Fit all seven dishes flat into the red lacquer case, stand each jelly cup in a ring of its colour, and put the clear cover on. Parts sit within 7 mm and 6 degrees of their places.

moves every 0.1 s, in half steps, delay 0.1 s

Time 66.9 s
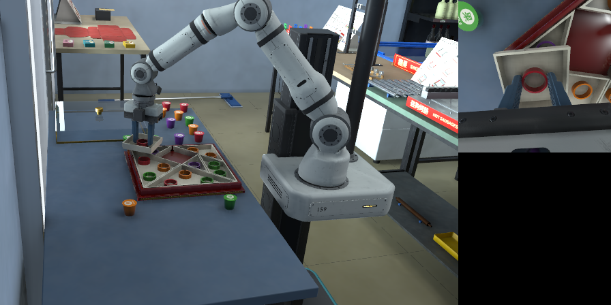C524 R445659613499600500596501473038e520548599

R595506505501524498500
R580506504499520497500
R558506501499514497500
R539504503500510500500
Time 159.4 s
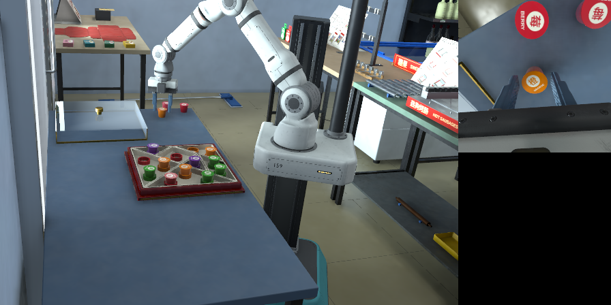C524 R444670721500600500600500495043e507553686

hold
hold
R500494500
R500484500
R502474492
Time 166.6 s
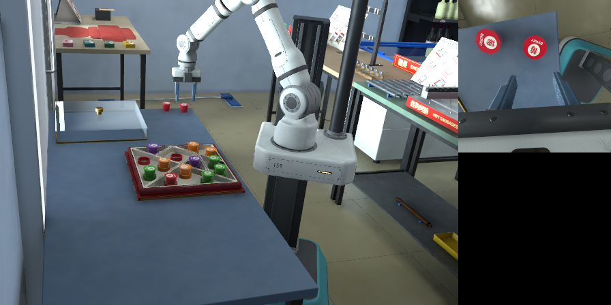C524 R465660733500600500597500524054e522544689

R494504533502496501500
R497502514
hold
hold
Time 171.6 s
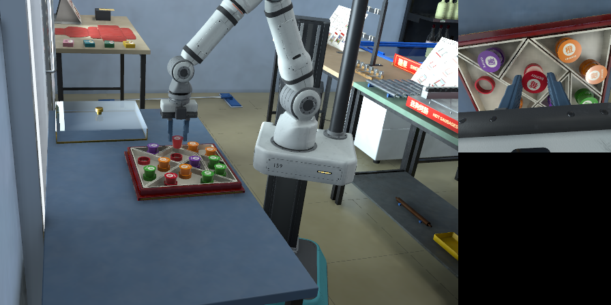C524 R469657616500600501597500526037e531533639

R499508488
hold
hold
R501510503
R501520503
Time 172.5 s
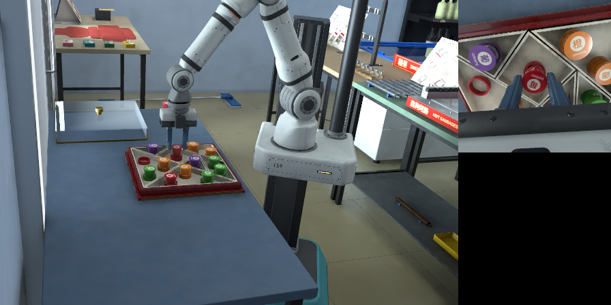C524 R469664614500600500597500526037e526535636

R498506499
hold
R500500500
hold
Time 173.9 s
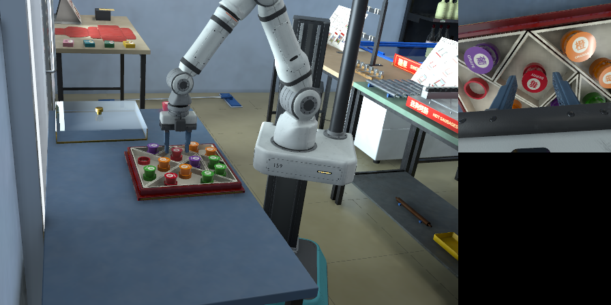C524 R469665614500600500597500526054e525536636

R495450527
R490454553
R485472583
R482492602
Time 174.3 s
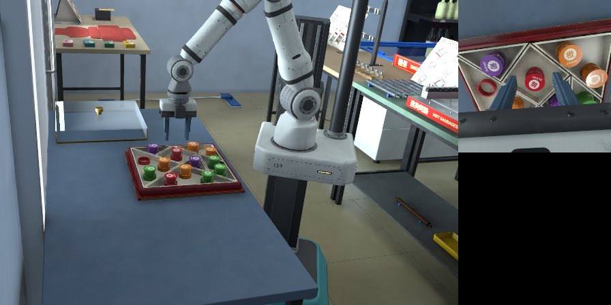C524 R467656622499600500597501526054e531533640

R480500610
R480502610500498500500
R480502610
R480504610
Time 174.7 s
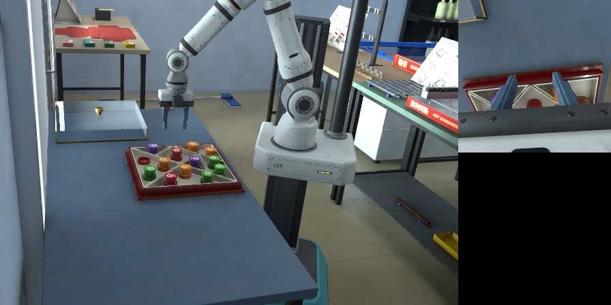C524 R463656643500600499596501527054e530532648

R480504610
R479504611503498499500
R479504611
R480506610
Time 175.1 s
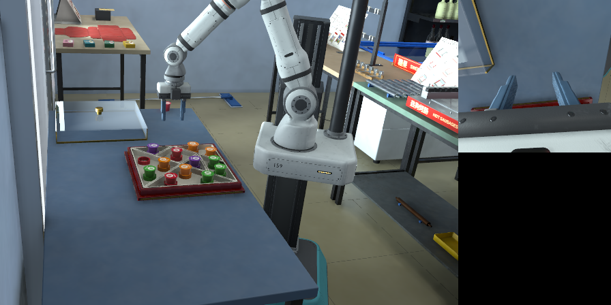C524 R460656666500600500596500528054e527534656

R480506610500498500500
R480506610
R479506611
R480506610
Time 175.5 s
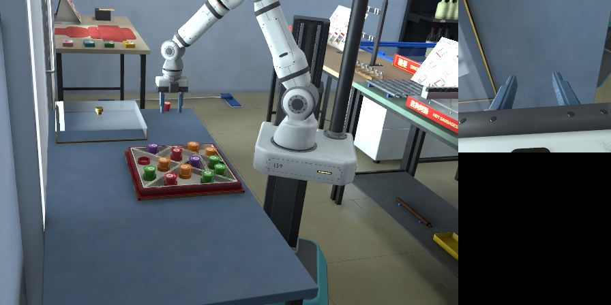C524 R456657688500600499596500529054e522537666

R479506609502498501500
R479506609
R480506610
R480508610
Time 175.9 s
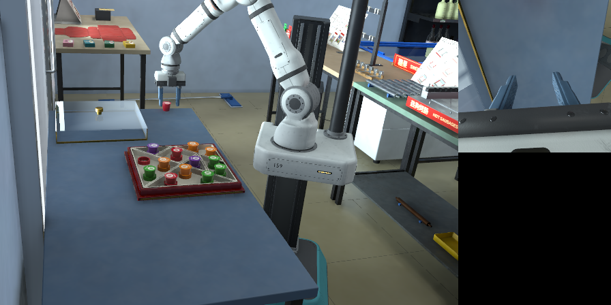C524 R452659710500600500596500530054e518542676

R480508610500498500500
R481508601
R484506591
R488504570
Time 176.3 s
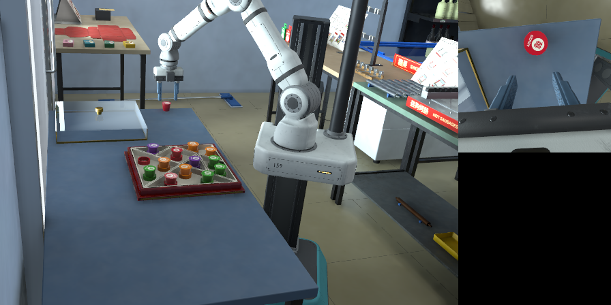C524 R448660731500600499595500530054e513549688

R491504552
R493502530
hold
hold
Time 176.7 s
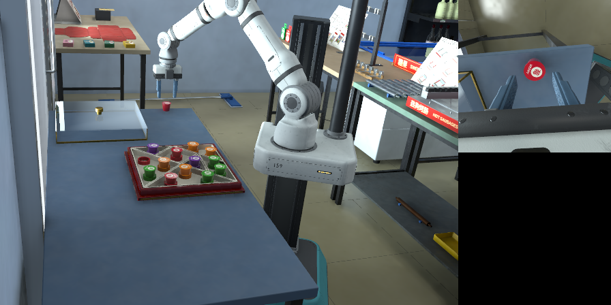C524 R446661741500600500595500530054e511555694

R501500498
hold
R500502500
R500512500500498500500
R502526501
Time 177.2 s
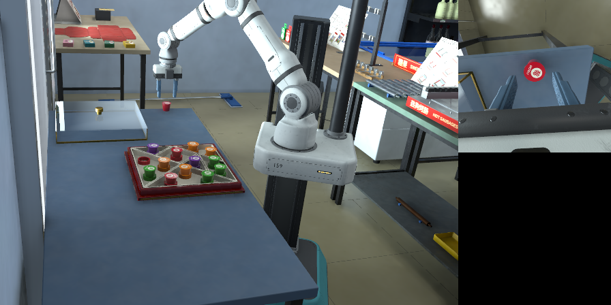C524 R446661741500600500595500530054e511555694

R502536501
R500536500
R500528500
R500520500
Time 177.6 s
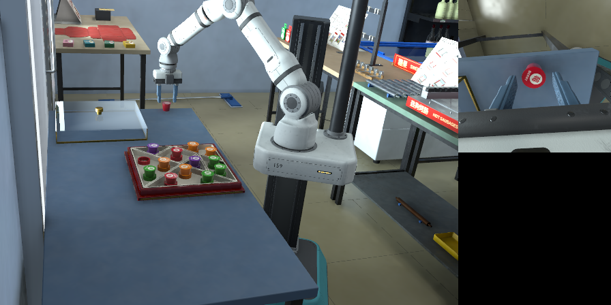C524 R446667741500600500595500531054e509557696

R500510500
hold
hold
hold
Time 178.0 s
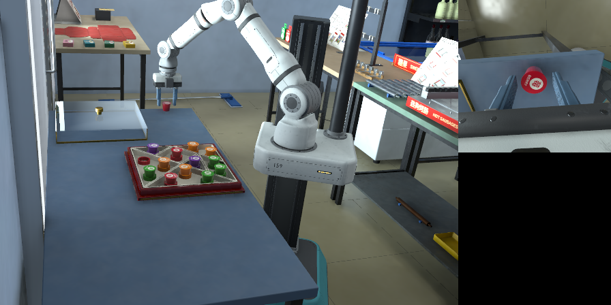C524 R446670741500600500595500531054e508558696

R500500500502500501477
hold
R500500500500500500500
hold
hold
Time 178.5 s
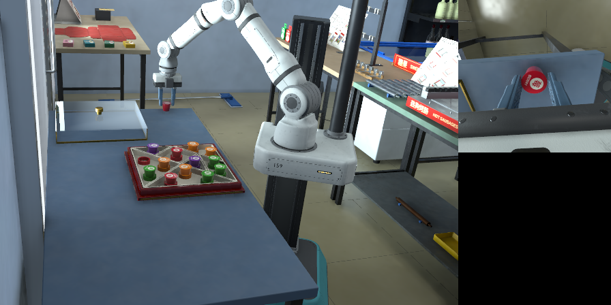C524 R446670741500600500595500531037e508558696

hold
R500494500
R500484500
R499474493
R501466478
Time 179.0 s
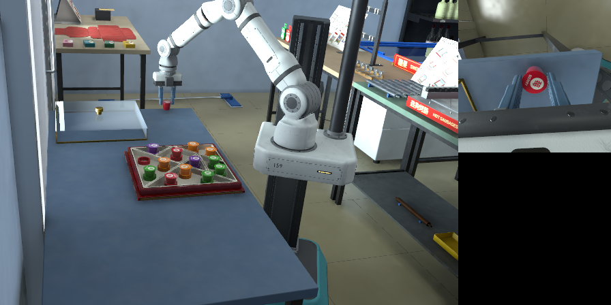C524 R446668741500600500595500531036e508558696

R499466454
R499470429
R499476409
R499480395
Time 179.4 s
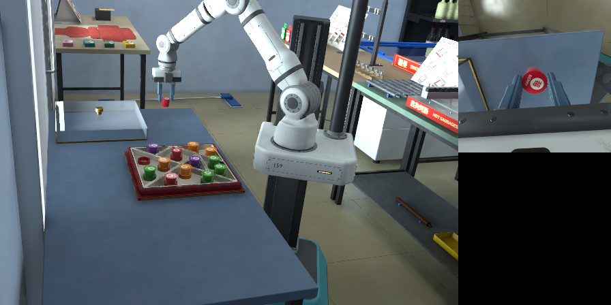C524 R446662731500600500595500531036e511552690

R498480388
R499482386
R500482385
R499482386
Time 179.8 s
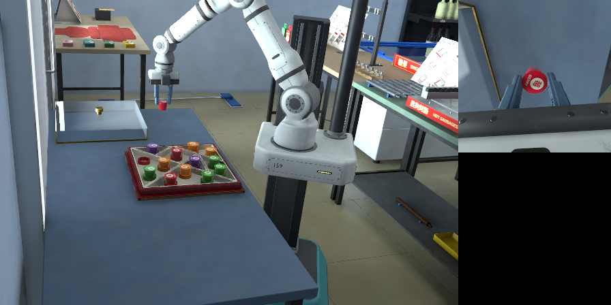C524 R446658708500600501595500531036e514545679

R497484385
R499484386
R499484386
R499482386
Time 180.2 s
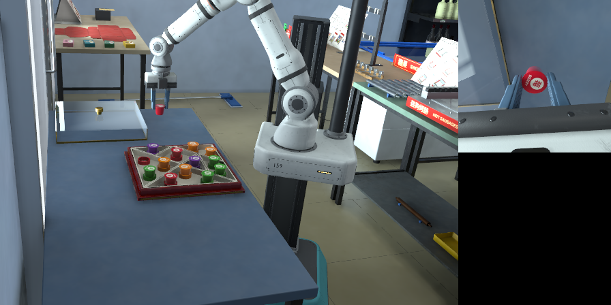C524 R445655685500600501595500531036e517540667

R497486385
R497488385
R500492385
R500498385
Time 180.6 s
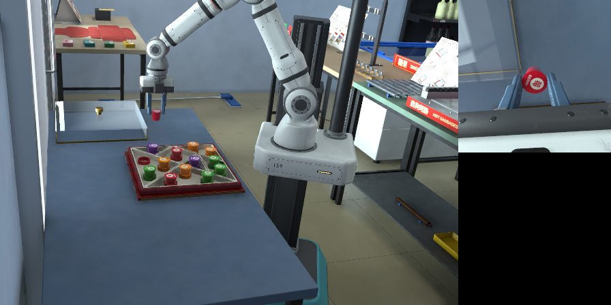C524 R445652662500600500595500531036e519538657

R498502384500500500500
R497504385
R497504385
R497504385
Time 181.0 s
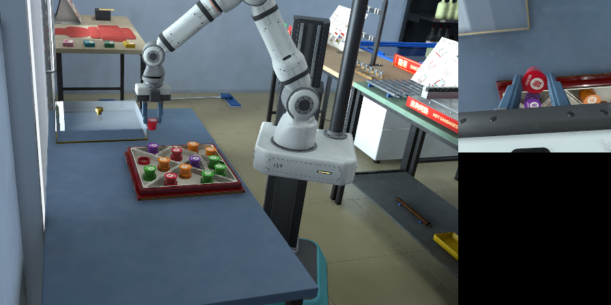C524 R445652638500600501595500531036e519538648

R497506385
R497506385
R499512395
R498518410
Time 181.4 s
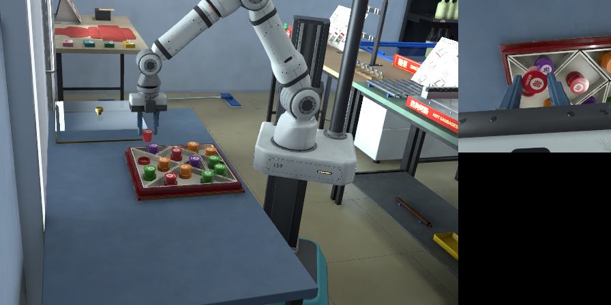C524 R444654615500600501595500531036e517540638

R501524435
R500526457
R501520478
hold
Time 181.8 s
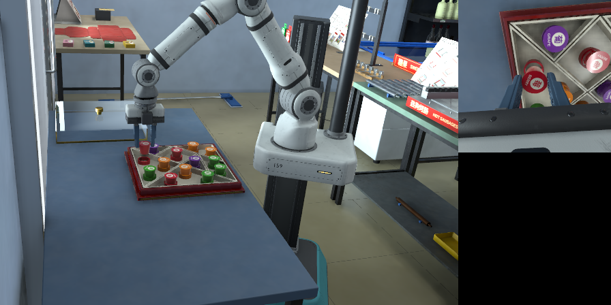C524 R445658603500600500595500531036e514544631

hold
hold
hold
R499512502
R499522502
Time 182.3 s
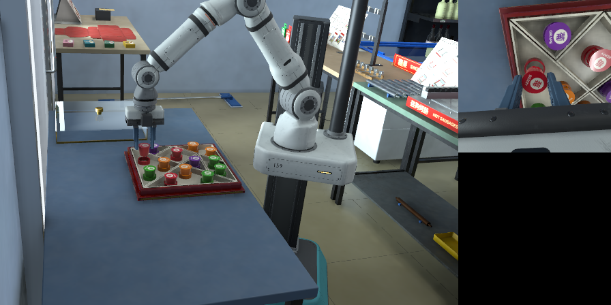C524 R444659602500600500595500531036e513544630

R499530502
R500528500
R502522501
R502514501
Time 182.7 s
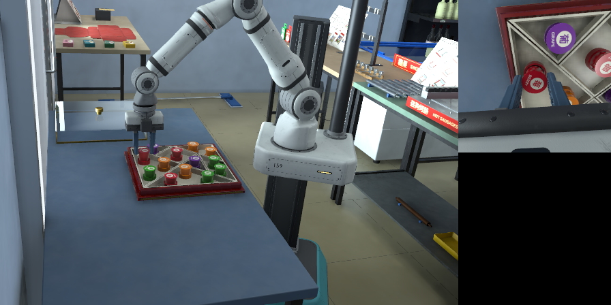C524 R444664603500600500595500531036e511546629

R500506500
hold
R500502500
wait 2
R500502500500500500515
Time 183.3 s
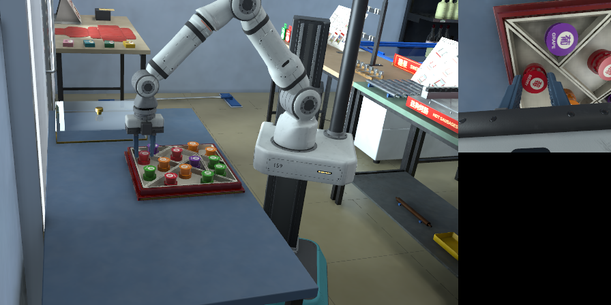C524 R444666603500600500595500531036e510547629

hold
hold
hold
hold
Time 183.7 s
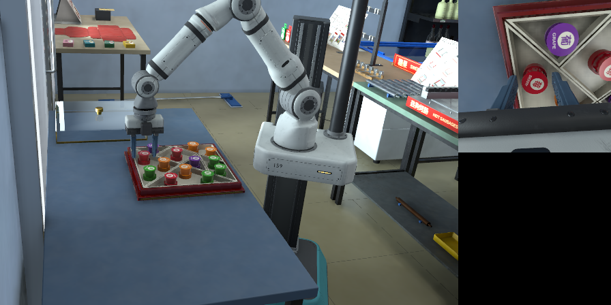C524 R444666603500600500595500531051e510547629

hold
R500490500
R500474500
R494458508500498500500
R484448521500494500500
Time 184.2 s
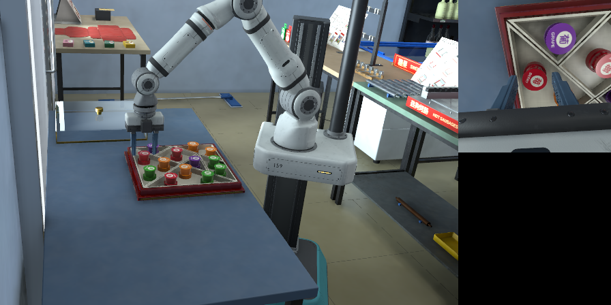C524 R444663603499600500595501531051e511546629

R469452545500488500500
R454466570500480500500
R442484587501476498500
R435492592500474500500
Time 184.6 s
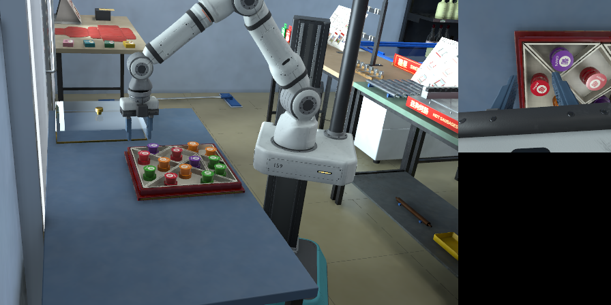C524 R437655613499600500591501541051e512544634

R435494592500474500500
R437494593500474500500
R437494593500474500500
R437496593502474501500
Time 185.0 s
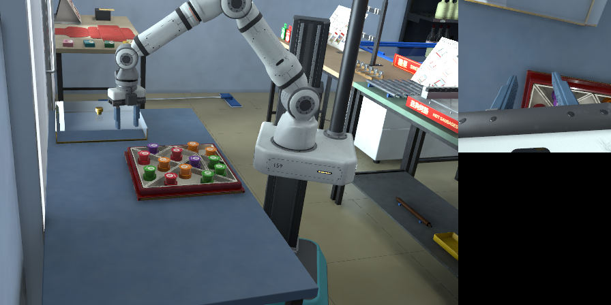C524 R424653632500600500582500557051e505548642

R436496595502474501500
R436498595500474500500
R437496593500474500500
R437498593500474500500
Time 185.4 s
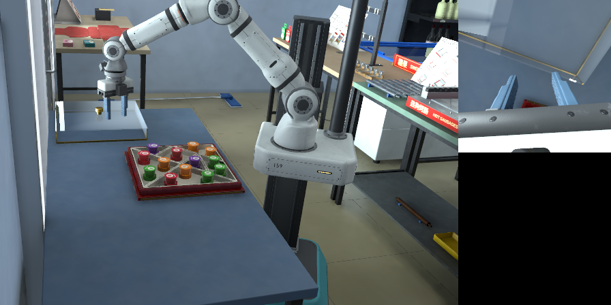C524 R411652651500600500570500571051e497555651

R435498592502474501500
R435500592502474501500
R441498586501476503500
R448500577499478502500
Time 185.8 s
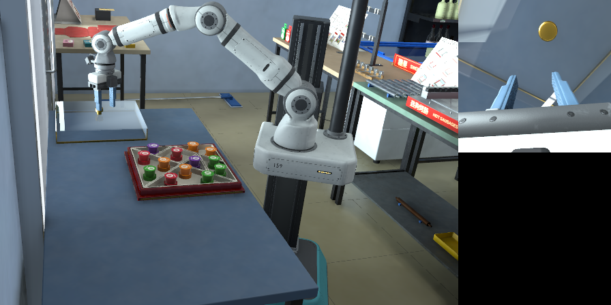C524 R399652670500600500556500583051e488566660

R458500562500482500500
R469502545500488500500
R481500526502494501500
hold
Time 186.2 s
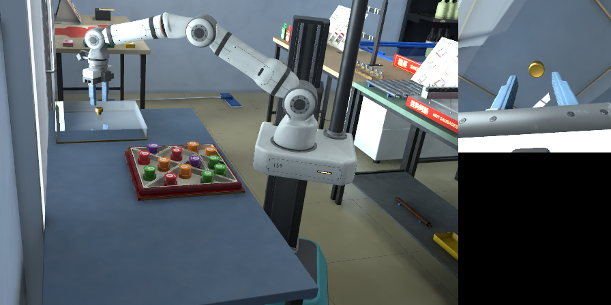C524 R391652681500600500547500588051e482577666

hold
R500500500500500500500
hold
R500500500
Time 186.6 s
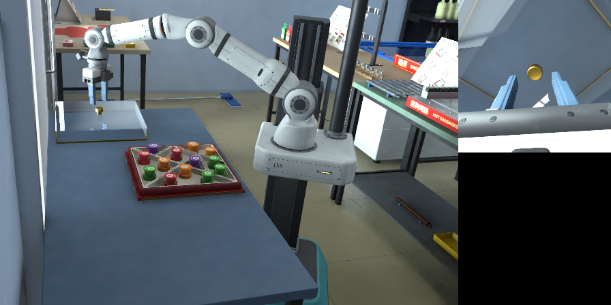C524 R390652682500600500546500589051e481579667

R501502498
R500514500
R500528500500498500500
R500538500
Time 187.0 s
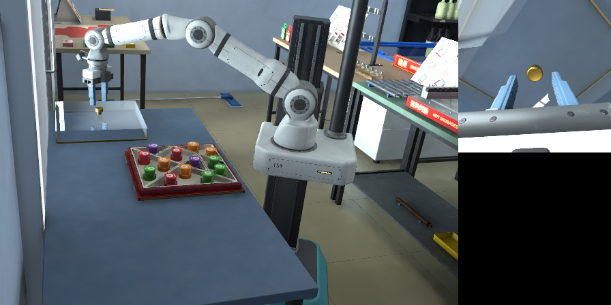C524 R390654682500600500546500589051e481579667

R500538500
R500532500
R500524500
R500512500
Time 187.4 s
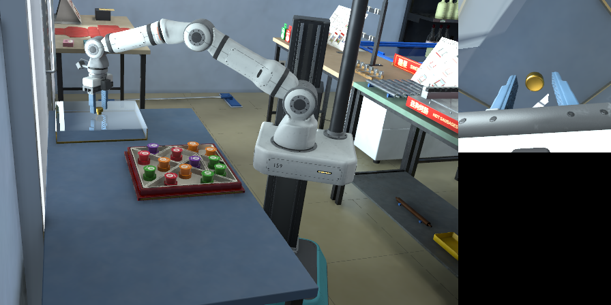C524 R390661682500600500545500589051e480581667

R500504500
hold
hold
R500500500500500500466
hold
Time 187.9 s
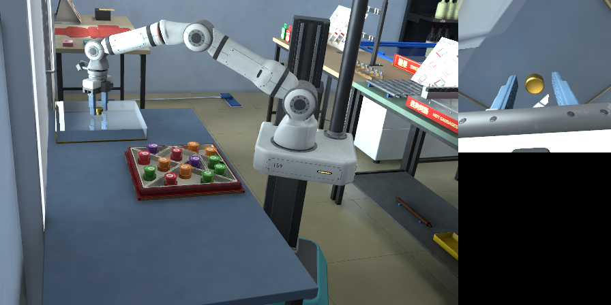C524 R390662682500600500545500589051e479582667

hold
hold
hold
hold
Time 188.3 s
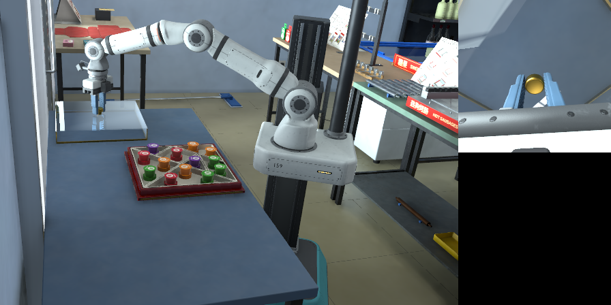C524 R390662682500600500545500589027e479582667

R500498500
R500490500
R503478499
R509464491
R520454479
